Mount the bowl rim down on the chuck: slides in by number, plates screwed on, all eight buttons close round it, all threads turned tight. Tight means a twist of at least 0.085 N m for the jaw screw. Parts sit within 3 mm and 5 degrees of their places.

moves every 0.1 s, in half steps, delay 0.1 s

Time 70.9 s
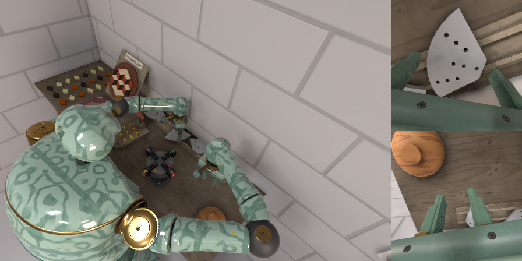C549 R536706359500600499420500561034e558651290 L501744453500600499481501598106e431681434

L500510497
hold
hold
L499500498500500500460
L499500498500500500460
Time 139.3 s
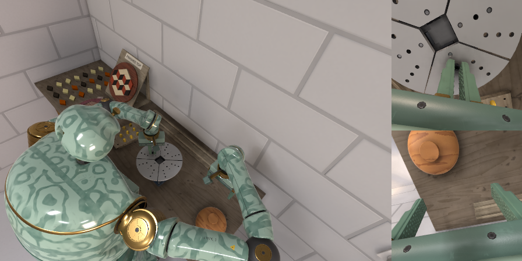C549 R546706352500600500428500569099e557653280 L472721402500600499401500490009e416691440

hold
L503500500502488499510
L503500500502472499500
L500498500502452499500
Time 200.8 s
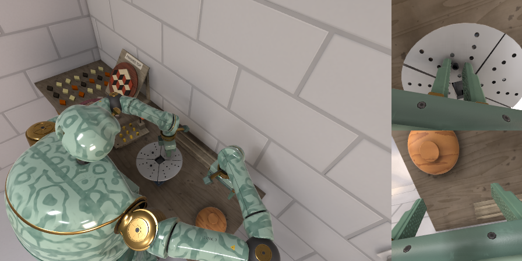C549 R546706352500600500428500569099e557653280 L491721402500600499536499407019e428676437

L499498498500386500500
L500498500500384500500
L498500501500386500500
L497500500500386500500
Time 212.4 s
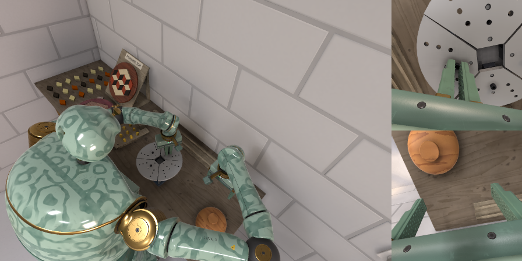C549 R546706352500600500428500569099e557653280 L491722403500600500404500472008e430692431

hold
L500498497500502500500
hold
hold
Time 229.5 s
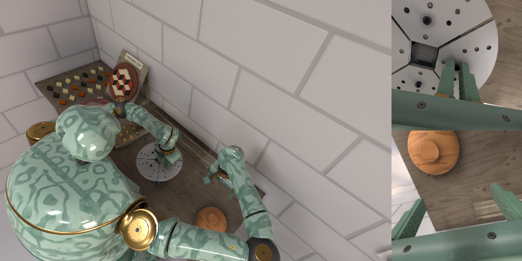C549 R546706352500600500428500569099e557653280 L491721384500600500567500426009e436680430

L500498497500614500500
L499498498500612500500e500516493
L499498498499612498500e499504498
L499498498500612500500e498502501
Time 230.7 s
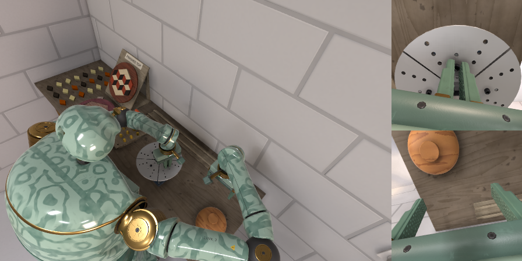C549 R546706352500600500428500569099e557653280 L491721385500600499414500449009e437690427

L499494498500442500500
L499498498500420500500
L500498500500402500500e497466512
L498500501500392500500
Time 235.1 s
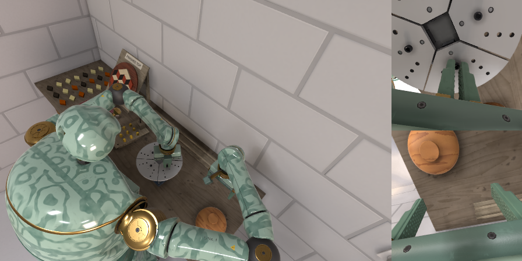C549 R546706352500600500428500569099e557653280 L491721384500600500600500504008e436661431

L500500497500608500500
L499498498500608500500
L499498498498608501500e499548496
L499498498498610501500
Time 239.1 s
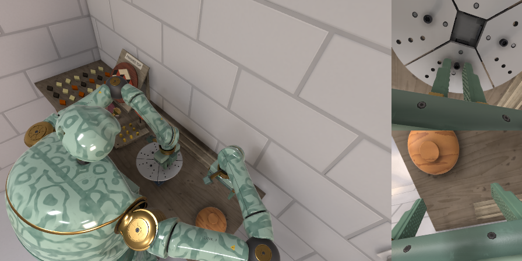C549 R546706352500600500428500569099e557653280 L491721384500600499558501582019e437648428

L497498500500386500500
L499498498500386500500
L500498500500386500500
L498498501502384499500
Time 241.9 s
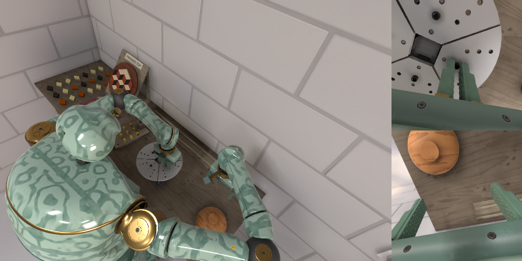C549 R546706352500600500428500569099e557653280 L491721384500600499579500438009e436668432

L500498497500608500500
L499498498500608500500
L500498500499608498500
L499498498497608500500e499546488
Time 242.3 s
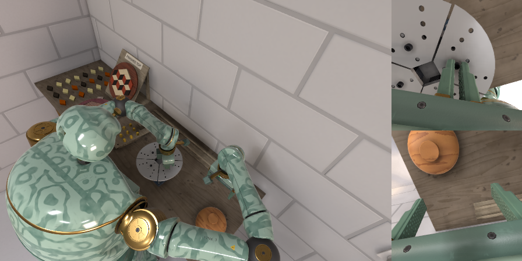C549 R546706352500600500428500569099e557654280 L491721384500600500509500400009e437677431

L499498498500608500500
L500498497500608500500
L500498497500608500500
L500498497500608500500e501526489
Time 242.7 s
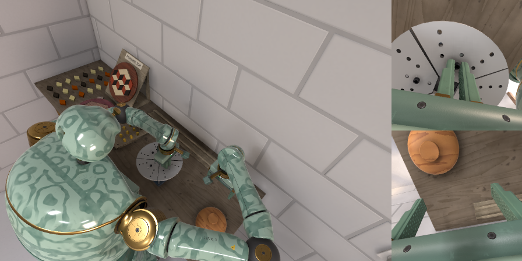C549 R546706352500600500428500569099e557653280 L491721385500600500434500425009e437686428

L499498498500604500500
L499498498500586500500
L500498497500560500500
L500498497500532500500
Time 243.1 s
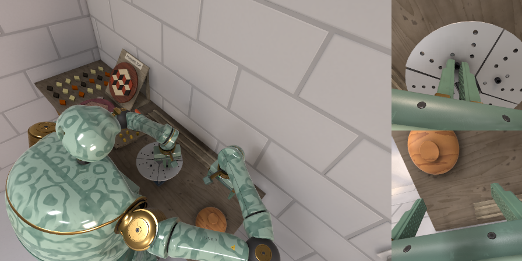C549 R546706352500600500428500569099e557653280 L491721385500600500401500490009e437692426

hold
hold
L499498498499486498510
L499498498499468498500
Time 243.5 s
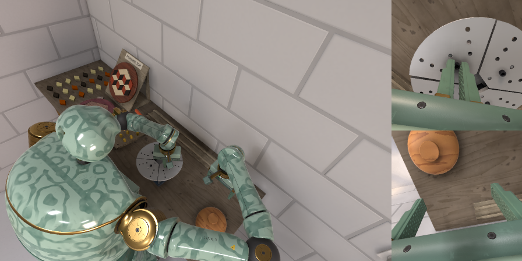C549 R546706352500600500428500569099e557653280 L491721385500600500400500504009e437693425

L499498498500444500500
L498498501500426500500e499476511
L498500501500408500500
L500500500500396500500
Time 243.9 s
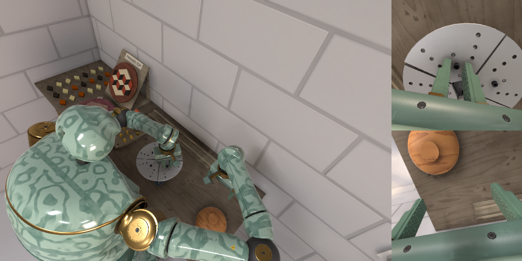C549 R546706352500600500428500569099e557653280 L491721384500600500406500466019e437689427

L500498500500392500500e499462516
L499498498499392498500
L497498500500392500500
L498498501500392500500
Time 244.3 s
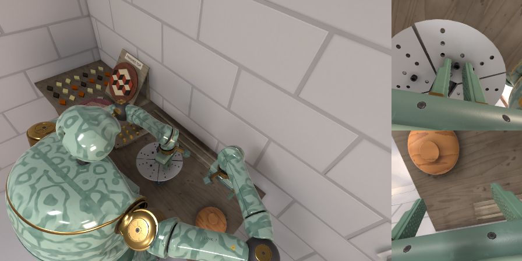C549 R546706352500600500428500569099e557654280 L491721384500600499458499409019e437681430

L500498500500392500500
L500500500500392500500e498462504
L500500500500392500500
L497498500502392499500
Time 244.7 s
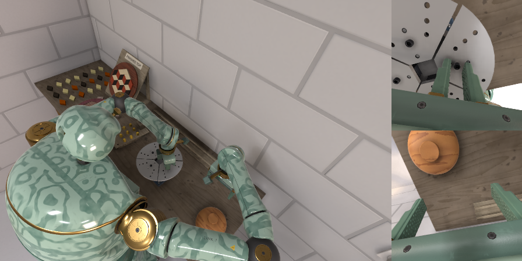C549 R546706352500600500428500569099e557653280 L491721384500600499538499407019e436671432

L497498500502392499500
L499498498500392500500
L500498500500392500500
L500498500500390500500
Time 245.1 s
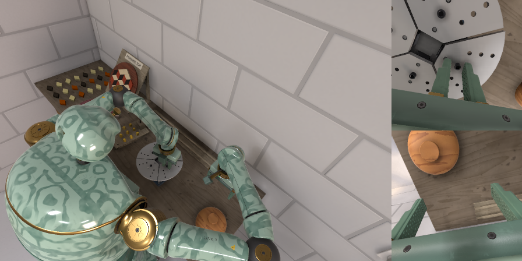C549 R546706352500600500428500569099e557653280 L491721384500600500593500464019e436661431

L499500498500392500500e499466496
L499500498500392500500
L498498501500392500500
L498498501500392500500
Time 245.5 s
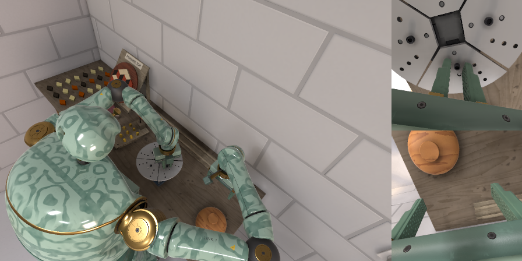C549 R546706352500600500428500569099e557653280 L491721384500600500590500543019e437653430

L499498498500390500500
L499498498500392500500
L500498500502392499500
L499500498502392499500
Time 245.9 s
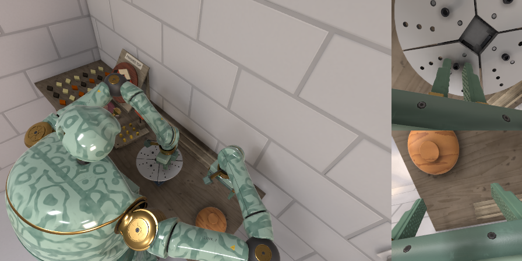C549 R546706352500600500428500569099e557653280 L491721384499600499530501595019e437643426

L499500498500392500500
L498498501499392498500
L498498501500392500500
L497498500500396500500
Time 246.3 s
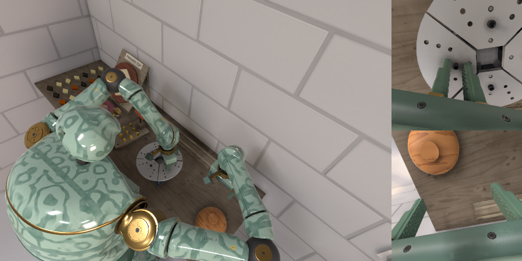C549 R546706352500600500428500569099e557653280 L491721384500600499451500587019e437633420

L499498498500416500500e501476479
L500498500500442500490
L500500500500482500500
L499500498500520500489
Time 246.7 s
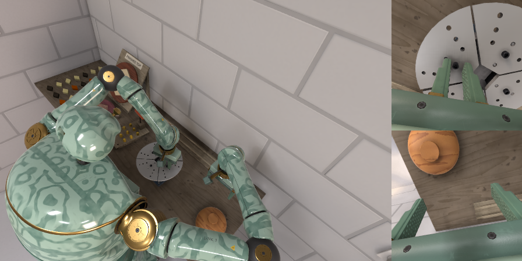C549 R546706352500600500428500569099e557653280 L491721384499600499409500542011e438628415

L499500498500554500500
L499500498500576500500
L499500498500592500500
L499500498500604500500
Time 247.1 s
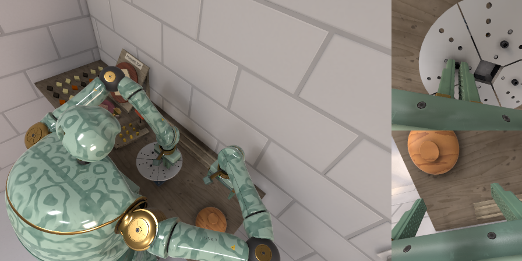C549 R546706352500600500428500569099e557653280 L491721384499600500428500569008e438632419

L499500498498608501500
L499500498498608501500
L499500498498608501500
L499498498498608501500
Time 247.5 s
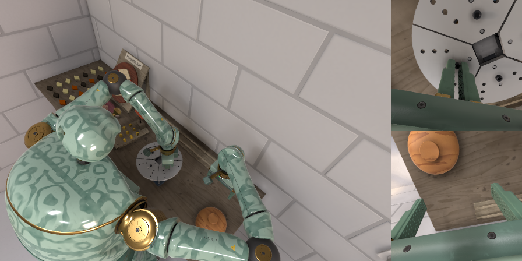C549 R546706352500600500428500569099e557653280 L491721384500600500499500600008e437641425

L499498498498608501500
L499498498499608498500
L500498500499608498500
L500498500500608500500
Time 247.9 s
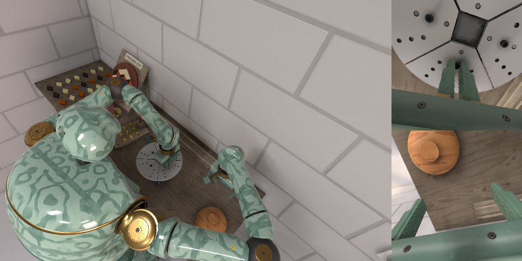C549 R546706352500600500428500569099e557653280 L491721384500600499572501570008e436651430

L500498500500608500500
L499498498500610500500
L497498500500608500500
L499498498500608500500
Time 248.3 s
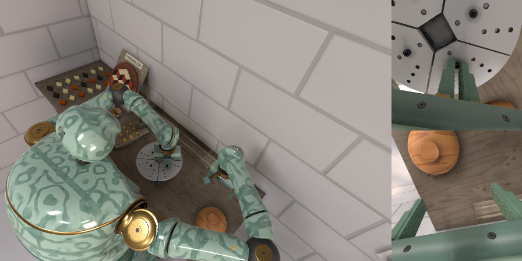C549 R546706352500600500428500569099e557653280 L491721384500600499600500495008e436661431

L500498500500608500500e498548501
L500498500499610498500
L500498500499608498500
L499498498500608500500
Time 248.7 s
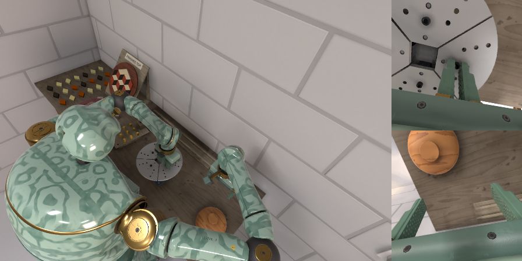C549 R546706352500600500428500569099e557653280 L491721384500600499565500424008e436671432

L500498497500608500500
L500498497499608498500e501548492
L499498498499608498500
L499498498500608500500
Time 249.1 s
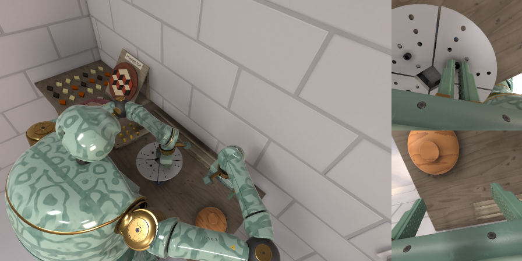C549 R546706352500600500428500569099e557653280 L491721384500600500489500401008e436680430

L500498497500608500500e502542483
L500498497500608500500e502534486
L500498497500608500500
L499498498500606500500
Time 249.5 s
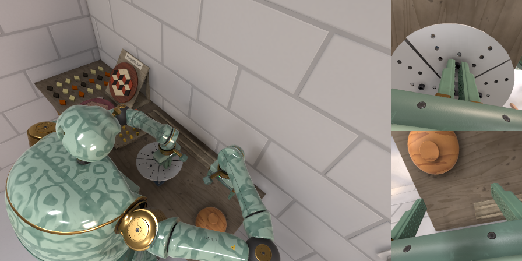C549 R546706352500600500428500569099e557653280 L491721385500600500421500439008e437688427

L499498498500584500500
L499498498500560500500
L500498497498532501500
hold
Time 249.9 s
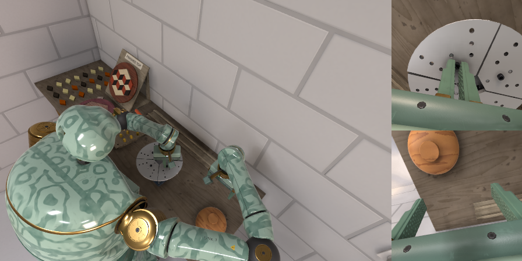C549 R546706352500600500428500569099e557653280 L491721385501600500400501499008e437693425

hold
L499498498502484499511
L499498498499466498500
L499498498499444498500
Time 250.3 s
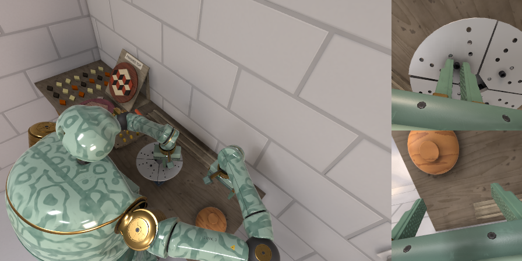C549 R546706352500600500428500569099e557653280 L491721385500600500400500499019e437693425

L498498501500422500500
L498498501500404500500
L499500498500392500500e498464514
L499500498500386500500
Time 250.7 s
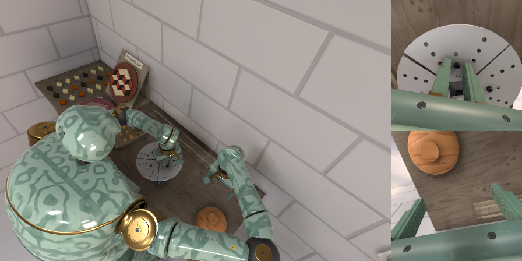C549 R546706352500600500428500569099e557653280 L491721384500600500415500447019e437686428

L500498500500386500500
L500498500499386498500
L498498501499386498500e497460510
L497498500500388500500
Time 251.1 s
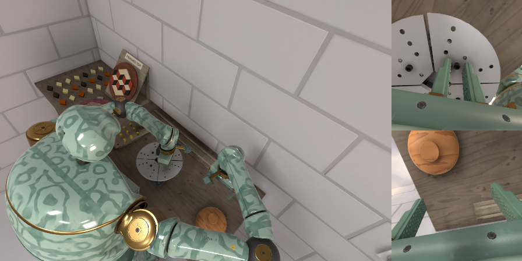C549 R546706352500600500428500569099e557653280 L491721384500600499485499401019e436677431

L499498498500388500500
L500500500500386500500
L500500500500386500500
L500498500500386500500e502460496
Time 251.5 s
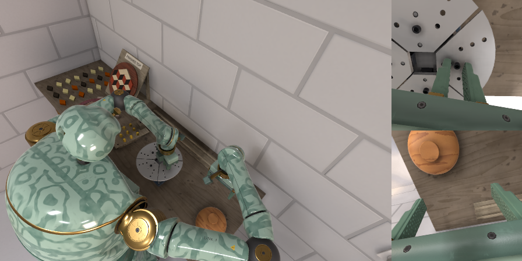C549 R546706352500600500428500569099e557653280 L491721384500600499564499424019e436667432

L499498498500386500500
L497498500500386500500
L497498500500388500500
L500498500500386500500
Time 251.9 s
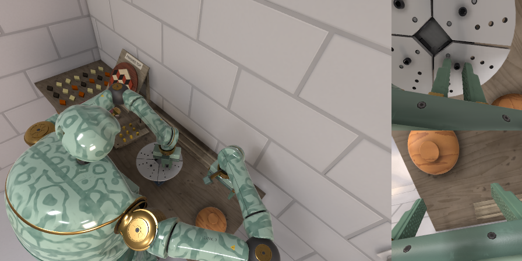C549 R546706352500600500428500569099e557653280 L491721384500600499600500499019e436658431

L500498500500386500500
L500498500500386500500
L499500498500392500500
L499500498500412500500
